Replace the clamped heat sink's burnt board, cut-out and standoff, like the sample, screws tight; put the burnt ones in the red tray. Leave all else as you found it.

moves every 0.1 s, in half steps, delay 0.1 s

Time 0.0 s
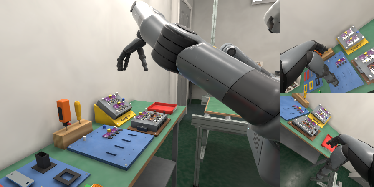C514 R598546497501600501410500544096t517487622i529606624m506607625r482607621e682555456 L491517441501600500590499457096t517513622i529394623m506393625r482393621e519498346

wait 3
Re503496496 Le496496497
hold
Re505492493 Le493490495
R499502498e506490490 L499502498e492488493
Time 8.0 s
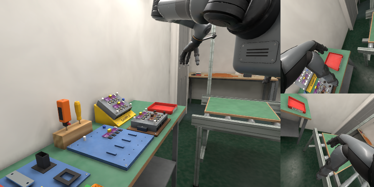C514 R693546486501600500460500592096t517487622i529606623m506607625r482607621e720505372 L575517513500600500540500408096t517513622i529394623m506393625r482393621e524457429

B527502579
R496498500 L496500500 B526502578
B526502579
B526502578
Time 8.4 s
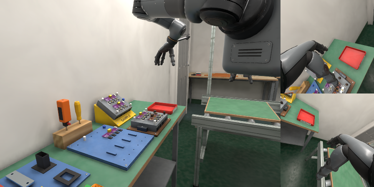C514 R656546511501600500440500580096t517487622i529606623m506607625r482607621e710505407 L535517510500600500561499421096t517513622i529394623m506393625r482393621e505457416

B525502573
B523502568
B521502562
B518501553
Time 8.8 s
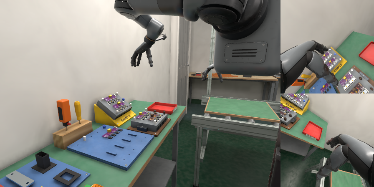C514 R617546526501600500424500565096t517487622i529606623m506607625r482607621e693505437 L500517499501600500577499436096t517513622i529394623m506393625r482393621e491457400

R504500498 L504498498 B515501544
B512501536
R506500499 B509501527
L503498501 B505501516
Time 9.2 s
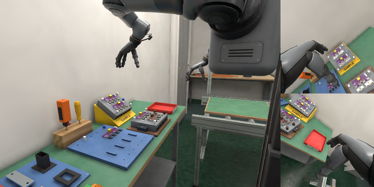C514 R594546531501600501416500554096t517487622i529606623m506607625r482607621e679505454 L481517489501600500584499446096t517513622i529394623m506393625r482393621e485457389

R504498500 L504500503
L505498502
hold
R502500499
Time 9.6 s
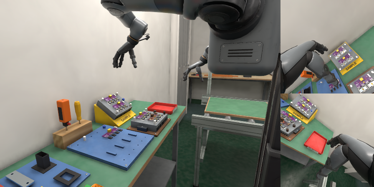C514 R592546531500600501415500553096t517487622i529606623m506607625r482607621e676505456 L479517488500600500585500447096t517513622i529394623m506393625r482393621e484457387

hold
L497502499
hold
hold
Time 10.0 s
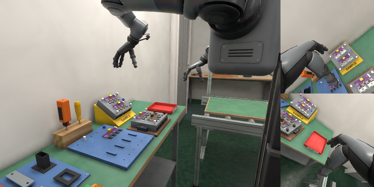C514 R592546531500600501415500553096t517487622i529606623m506607625r482607621e676505456 L479517487500600500585500448096t517513622i529394623m506393625r482393621e484457387

hold
B500500500
Lr500504501
Lr502523500
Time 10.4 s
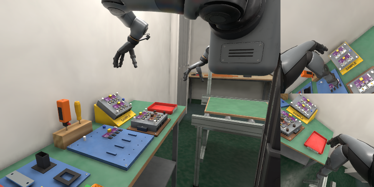C514 R592546531500600501415500553096t517487622i529606623m506607625r482607621e676505456 L479517487500600500585500448096t517513622i529394623m506393625r482393621e484457387

Lr505557482
Lr504558456
Lr502536452
hold
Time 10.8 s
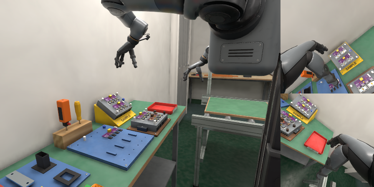C514 R592546531500600501415500553096t517487622i529606623m506607625r482607621e676505456 L479517487500600500585500448096t517513622i529394623m506393625r487457590e484457387

Lr500502489
Lr500500494
L496500497t500496501i500503501m500504500r500499495
L492502493t500491502i499509501m500509500
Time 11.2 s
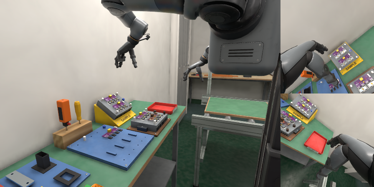C514 R592546531500600501415500553096t517487622i529606623m506607625r482607621e676505456 L479517487500600500585500448096t517513622i529394624m506393625r487460569e484457387

L483504482t500490501i499511501m500512500r500500499
L467506468500498500500t500488501i499512500m500512500
L451508456t500488500i499511500m500512500
L435512442500498500500t500489500i499510500m500511500
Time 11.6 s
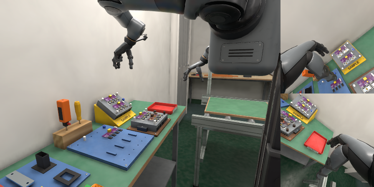C514 R592546531500600501415500553096t517487622i529606623m506607625r482607621e676505456 L474518483500600500586500448075t517499624i528409625m506408625r487460567e482457383

L425516431500498500500t500491500i500504500m500505500r500500499
L422516426500498500500t499500500m500501500r500500501
L422516426500496500500t500495500i500503500m500503500r500499500
L420516427t501477497i499512499m500512498r500500498
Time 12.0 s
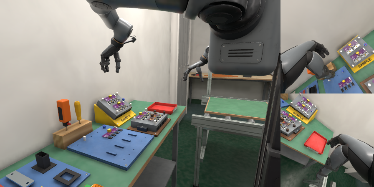C514 R592546531500600501415500553096t517487622i529606623m506607625r482607621e676505456 L458521468500600500586500450060t517491624i527415625m506415625r487460567e477458369

L420516427500498500500t500499500i500501500m500501500r500501500
L418514426500498500500r500501501
L419516425500496500500r500500501
L419516425500496500500t500505500
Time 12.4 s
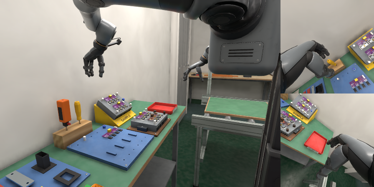C514 R592546531500600501415500553096t517487622i529606623m506607625r482607621e676505456 L440524452500600500587500451053t517487624i527418625m506417625r487460567e475460354

L419516428
L420520434500498500500
L421532445500496500500
L424548468500496500500
